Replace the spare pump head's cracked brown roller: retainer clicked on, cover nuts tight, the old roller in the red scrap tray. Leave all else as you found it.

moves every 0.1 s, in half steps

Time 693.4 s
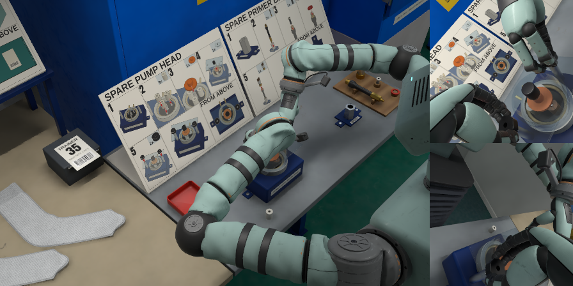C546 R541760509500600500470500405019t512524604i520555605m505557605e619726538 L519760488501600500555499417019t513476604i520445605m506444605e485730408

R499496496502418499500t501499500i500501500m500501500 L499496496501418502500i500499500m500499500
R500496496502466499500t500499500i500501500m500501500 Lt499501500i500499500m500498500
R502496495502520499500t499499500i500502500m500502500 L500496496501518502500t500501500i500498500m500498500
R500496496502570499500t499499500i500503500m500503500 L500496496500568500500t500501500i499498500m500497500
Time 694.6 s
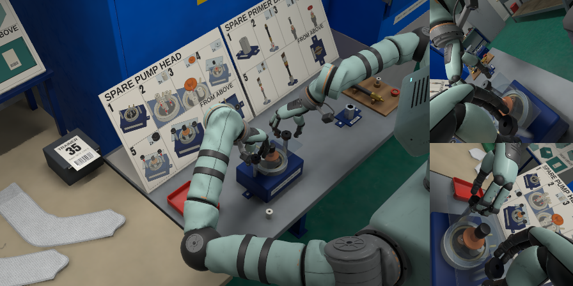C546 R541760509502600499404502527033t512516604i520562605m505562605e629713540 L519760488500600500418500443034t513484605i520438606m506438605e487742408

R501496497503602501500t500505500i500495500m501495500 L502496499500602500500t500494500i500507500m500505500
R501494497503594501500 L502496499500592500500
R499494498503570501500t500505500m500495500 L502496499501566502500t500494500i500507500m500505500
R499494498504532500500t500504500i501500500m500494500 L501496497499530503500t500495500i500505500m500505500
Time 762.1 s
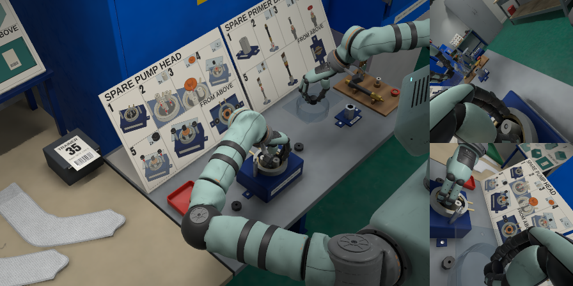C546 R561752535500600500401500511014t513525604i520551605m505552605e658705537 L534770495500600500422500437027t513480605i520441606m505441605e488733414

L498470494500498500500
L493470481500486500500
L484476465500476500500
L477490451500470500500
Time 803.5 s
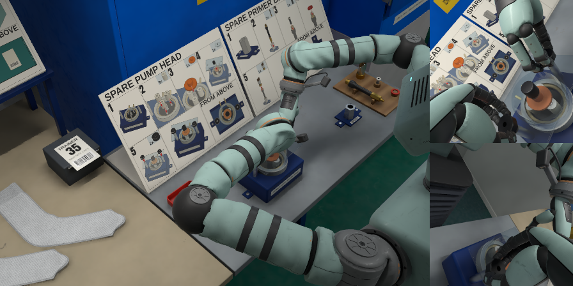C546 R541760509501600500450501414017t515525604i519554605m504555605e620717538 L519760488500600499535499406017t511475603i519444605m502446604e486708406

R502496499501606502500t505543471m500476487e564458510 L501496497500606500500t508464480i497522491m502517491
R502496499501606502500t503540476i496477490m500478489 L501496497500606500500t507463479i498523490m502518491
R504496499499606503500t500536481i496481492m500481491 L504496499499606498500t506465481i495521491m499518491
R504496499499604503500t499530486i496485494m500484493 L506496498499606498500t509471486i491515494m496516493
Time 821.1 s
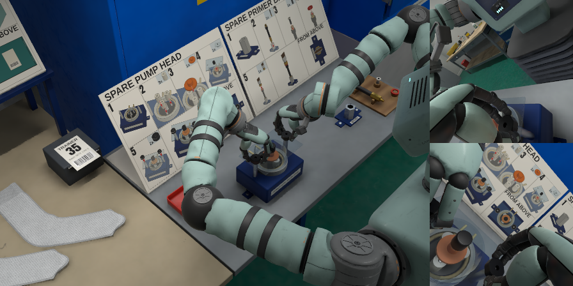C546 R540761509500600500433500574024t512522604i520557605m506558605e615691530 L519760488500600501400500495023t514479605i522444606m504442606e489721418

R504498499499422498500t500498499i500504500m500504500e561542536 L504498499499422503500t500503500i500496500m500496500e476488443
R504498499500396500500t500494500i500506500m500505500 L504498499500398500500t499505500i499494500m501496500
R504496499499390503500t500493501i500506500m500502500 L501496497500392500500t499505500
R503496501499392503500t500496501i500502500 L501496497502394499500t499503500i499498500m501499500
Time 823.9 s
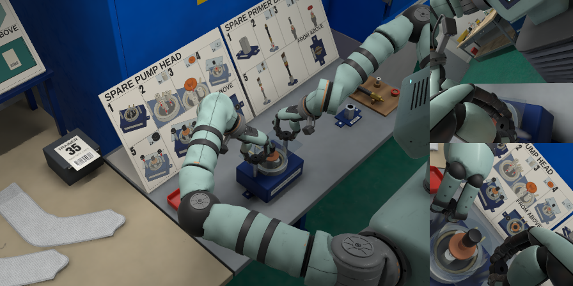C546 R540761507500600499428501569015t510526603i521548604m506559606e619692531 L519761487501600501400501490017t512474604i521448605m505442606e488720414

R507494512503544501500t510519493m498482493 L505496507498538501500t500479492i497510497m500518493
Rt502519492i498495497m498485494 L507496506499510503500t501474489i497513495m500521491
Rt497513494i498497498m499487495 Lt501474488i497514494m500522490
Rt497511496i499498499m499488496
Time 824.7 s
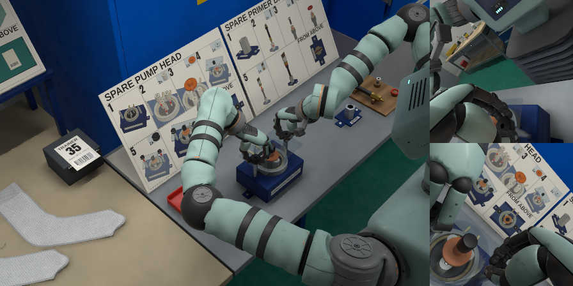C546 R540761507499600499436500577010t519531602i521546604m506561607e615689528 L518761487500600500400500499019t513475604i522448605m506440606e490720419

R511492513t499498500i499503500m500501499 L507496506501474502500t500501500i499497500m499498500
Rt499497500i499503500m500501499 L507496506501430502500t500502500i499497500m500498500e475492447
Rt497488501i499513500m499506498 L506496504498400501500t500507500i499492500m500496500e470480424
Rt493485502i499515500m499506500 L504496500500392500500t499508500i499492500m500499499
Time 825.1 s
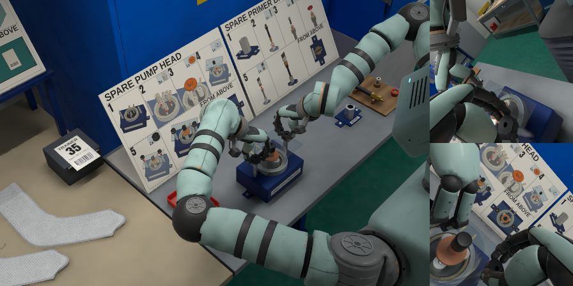C546 R541760509499600499437500577026t520522603i522557605m506565605e615688528 L519761488499600499416498446029t513480604i521440605m505437606e486718409

Rt490485501i498515499m500502500 L503496497502392499500t500507500m500500499
Ri498507500m500499500 L503496497504394499500t500502500i499499500
Rt498498500i499500501 L503496497504394499500t500494500i500507500m500506500
Rt500502500 L503496497501396497500t500494500i500511500
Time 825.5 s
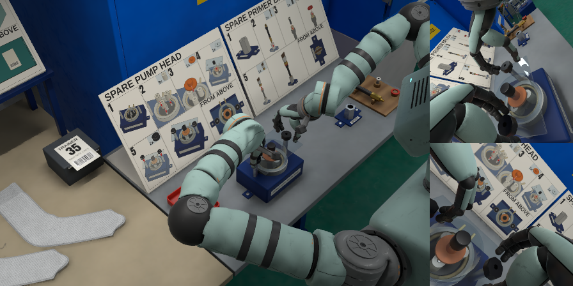C546 R541760509499600500437500577042t512512604i520566605m506565605e615688528 L519761487499600499482499402029t513482604i520441606m505440606e485706399

L502494499502418499500t500495500i500505500m500506500
L503496501503460501500t500496500i500500499m500501499
Lt500496500i500499499
Lt500495499i499504499m500504499
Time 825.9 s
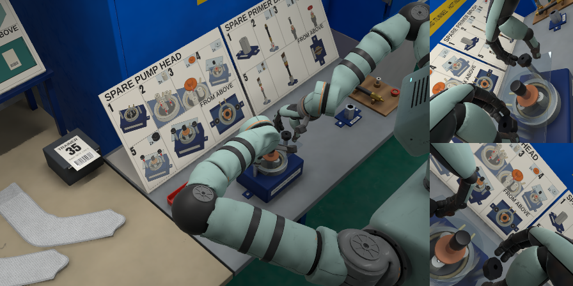C546 R541760509499600499437500577039t512514604i520565606m506565605e615688528 L519761488500600500509500400023t513478605i520443605m505442605e486701400

L501496497500522500500t503476491i498514496m500514495
L501498497498562501500t504465482i497521493m499520491
L501498497498592501500t505460477i497523491m499522489
L501496497500604500500t504458473i497525489m499524487
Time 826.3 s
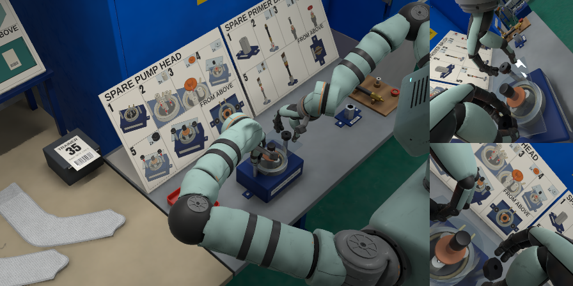C546 R541760509499600499437500577039t512514604i520565606m506565605e615688528 L519761488499600499459499409017t516474604i521445605m504445605e485705399

L502496499502608499500t503458472i496526488
L504496499500608500500t502460474i496525489m499523487
L504496499500608500500t498463478i498523490m499521489
L505496496500610500500t495467482i498521492m499518491
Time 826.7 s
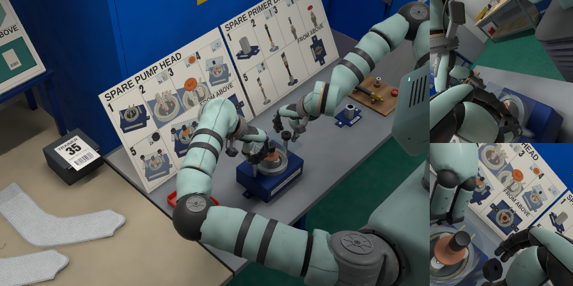C546 R541760509500600499437500577039t512514604i520565606m506565605e615688528 L519761488500600500409500459016t522474603i519444605m505446605e485718409

L506496493500592500500t491471485i498518493m500515492e532508578
L504496494499550503500t488474488i498516494m501512494
L502496495499514503500t485479491i497513496m503510496
Lt483480492i498513496m502508496
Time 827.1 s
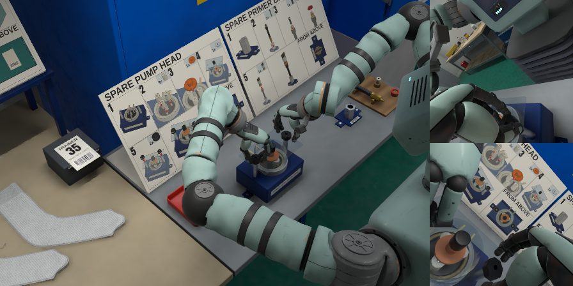C546 R541760509499600499437500577039t512514604i520565606m506565605e615688528 L519761488501600501400501500015t524473603i520445605m503448605e489719418

Lt482481492i498512496
Lt482482492
Lt488484494i498510497m502507497
L502496495t494493499i500504499m501503499
L502494495t501500500i501500500m500501500e504506509
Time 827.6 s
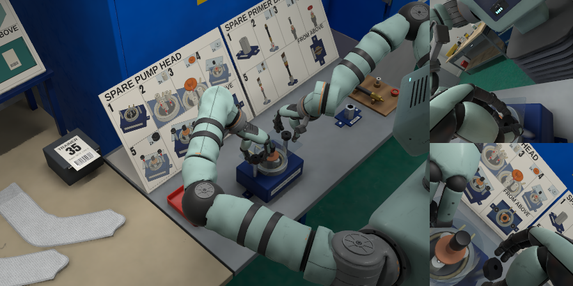C546 R541760509499600499437500577039t512514604i520565606m506565605e615688528 L519761488501600501400501499015t523474603i520445605m503447605e489719418

R501494497 Lt500501500i500499500m500499500e503512507
L503494497t500501500i500498500m500498500
R503492497 L503492497t499502500i500497500m500497500
R503492497 L501492497t499505500i500495500m500496500
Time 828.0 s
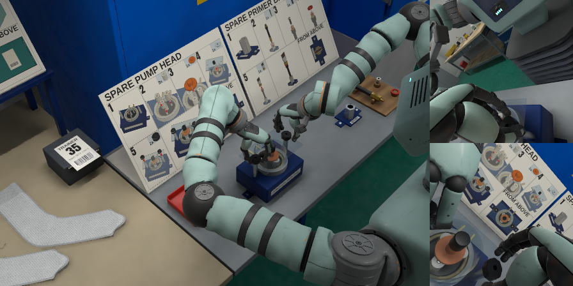C546 R541760509499600500437500577039t512514604i520565606m506565605e615688528 L519760488500600501400500500019t524476604i521444605m502445605e490720418

R502482499 L501484497t493511500i499492500m501491500
R502468499t500498500i500502500m500502500 L502472499t492503501i499499500m502497500
R506458500500488500500t500497500i500503500m500503500 L501464497500490500500t492506501i499496500m502494500
R513452499500472500500 L502460493500478500500t495506500i500494500m502494500
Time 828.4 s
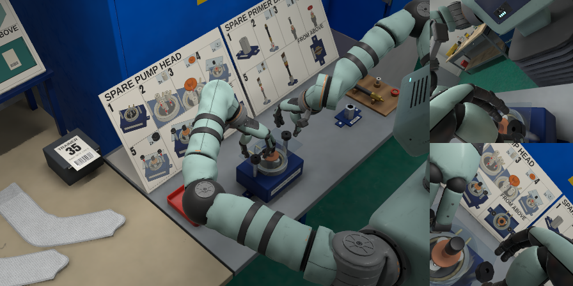C546 R541754509500600500434500575042t512513604i520566606m506567605e618686528 L519755488500600500400500497033t517483604i520438605m504438605e489717418

R520454501500466500500 L499458487500472500500t497506500
R527456504500464500500 L499460481500468500500t498504500i500496500
R531458503500462500500 L498464477500466500500
R531460503500464500500 L497466475500466500500t499501500m500499500
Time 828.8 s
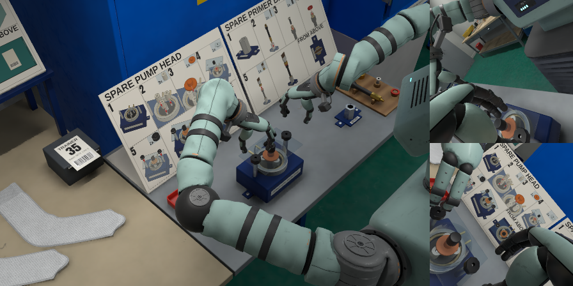C546 R547744510499600500415500553044t512511604i520568606m506568605e632686532 L519747484500600500404500473045t514489604i520432605m505432605e486712409

R529466504500468500500 L496466474500466500500
R525472503500472500500 L496468474500468500500
R515480501500482500500 L497472475499472498500
L498476479499476498500
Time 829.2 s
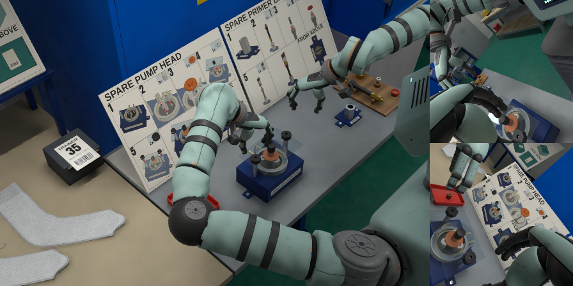C546 R552738511499600500406499535044t512511604i520568606m506568605e642688533 L518740479500600500413500450045t513490604i520432605m505432605e484707399

L499484486500484500500
hold
hold
L502496499
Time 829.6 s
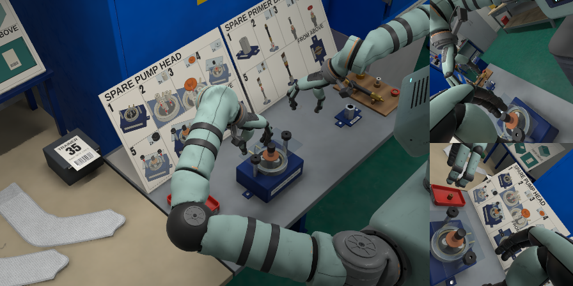C546 R551738510499600500406500535044t512511604i520568606m506568605e642688533 L517738477500600500417500444045t513490604i520432605m505432605e484706396

hold
hold
hold
hold
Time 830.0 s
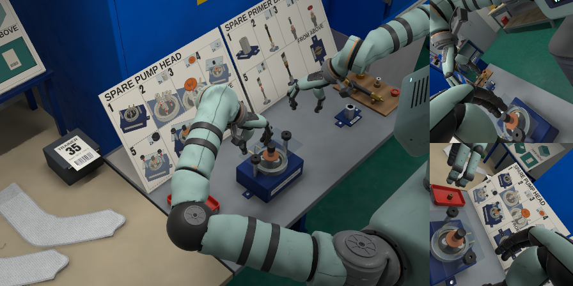C546 R551738511499600500406500535044t512511604i520568606m506568605e642688533 L517738477500600500417500444045t513490604i520432605m505432605e484706396

L502498499
hold
hold
hold
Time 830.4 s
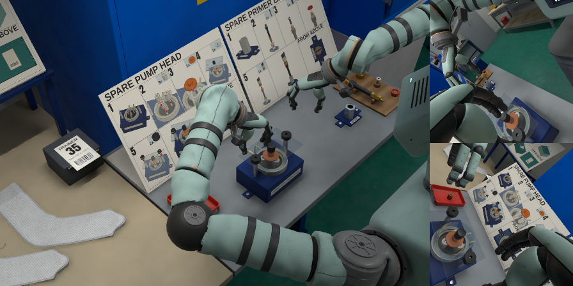C546 R551738511499600500406500535044t512511604i520568606m506568605e642688533 L517738477500600500417500444045t513490604i520432605m505432605e484706396

done
